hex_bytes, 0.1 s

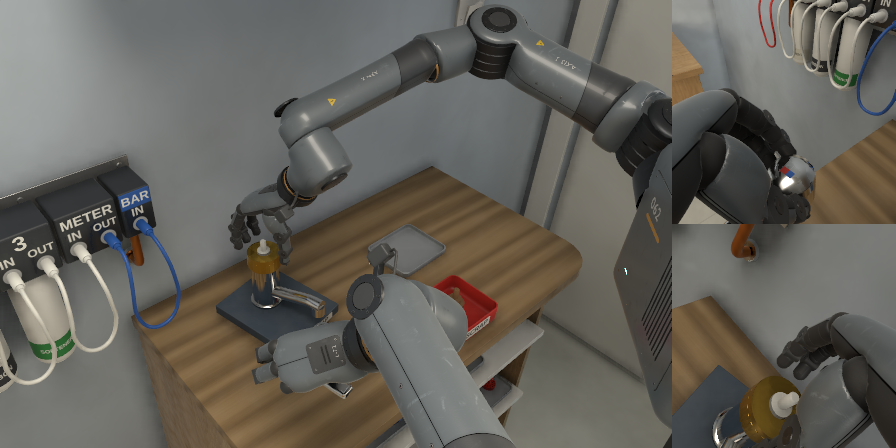R -108 652 777, 0 100 -2, -85 1 53, 71, tips 17 4 123, 28 91 125, 6 92 125, -16 87 121. L -44 606 507, -22 81 54, 92 -1 38, 32, tips 17 -22 123, 26 -71 125, 6 -69 124, -14 -43 57. Base. Camera 796, 1 61 79, 100 -2 0

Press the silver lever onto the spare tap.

7C07F67867DB82E81B4D68008008008027F18008007EA800800800800800800800800800800D25800800800800800800800800800800800800800800800
